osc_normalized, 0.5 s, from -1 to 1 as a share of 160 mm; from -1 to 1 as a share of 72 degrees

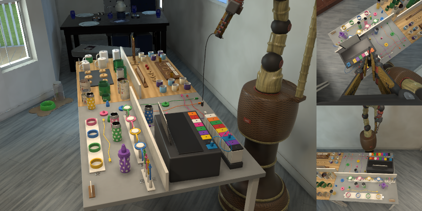R 535 7 682, 24 -33 -91, -80 -60 0, 11. Base. Camera 1691 1145 1102, -50 -73 -47, -82 57 -1

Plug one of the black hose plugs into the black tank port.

[0.159, -0.159, 0.330, -0.142, -0.185, 0.370, 1.00, 0.000, 0.000, 0.000]
